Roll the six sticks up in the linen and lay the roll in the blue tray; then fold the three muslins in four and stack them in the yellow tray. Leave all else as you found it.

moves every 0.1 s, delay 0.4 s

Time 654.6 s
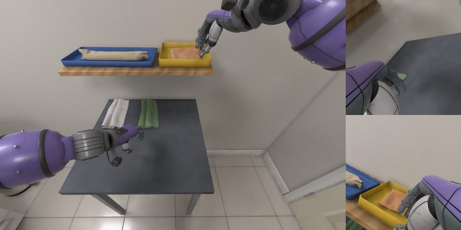C545 R524536360466590528485465593021t515529624i521565625m504564625r488565622e603527282 L462619331501599516456515411053t515487624i521419625m504419625r488418622e389553264 E500545

R509546483501493490500 L510505529497485507500i500497500
R509545482501493491500 L510504528498486507500
R510546482501493491500e508509484 L509504528498486507500
R509546481501494491500e508507485 L508503528499489506500
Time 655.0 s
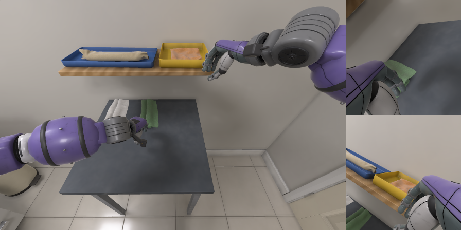C545 R530548350465590528476463590021t515529624i521565625m504564625r488565622e613533271 L465621342489599511474507404053t515487624i521419625m504419625r488418622e402558277 E500545

R509545480502494492500t500498500i500501500m500502500r500502500 L506503527500491505500
R507542475504497496500 L504503525501494504500
R506540469507499499500t500497500i500503500m500503500r500503500 L504502526501494503500
R505538465508500503500 L504503526501494503500e529496509
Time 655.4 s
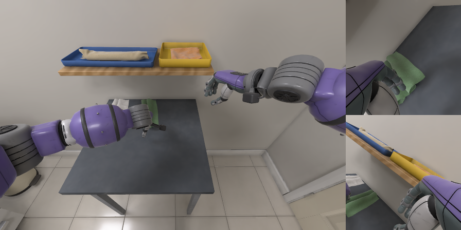C545 R535570341477593527461466585021t515529624i521565625m504564625r488565622e617538264 L469623354476597501497501400060t515491624i521416625m504416625r488416622e418560288 E500545

R504537464509500505500t500498500i500503500m500502500r500502500 L504503526502495503500
R504537463509501505500t500497500i500503500m500503500r500503500 L504503526502495503500
R503537463509501505500 L503503525501495502500
R503535464510501505500t500496500i500503500m500504500r500504500 L503503521501496502500
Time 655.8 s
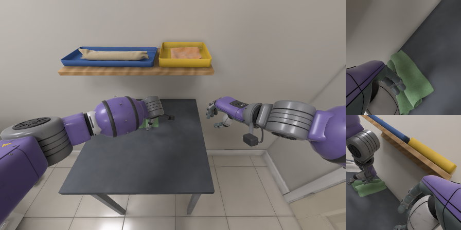C545 R538587331482593532454464581024t515527624i521566625m504567625r488567622e621543255 L471624365470595498508500400060t515491624i521416625m504416625r488416622e431560293 E500545

R503536463510501505500 L502505518
R500534461510501505500e497517483 L501507515501499501500
R497532460511502506500 L500507512
R494530459512502506500 L500506509
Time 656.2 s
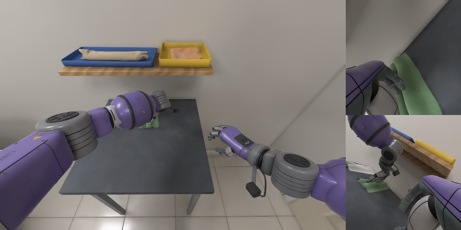C545 R539603316476587543458451576031t515524624i521570625m504570625r488570622e623549242 L472625376467594496516502401060t515491624i521416625m504416625r488416622e445559297 E500545

R493530458511502506500 L500504507
R493530457512502506500 L500503504
R493528460511501505500
R493524465509501504500
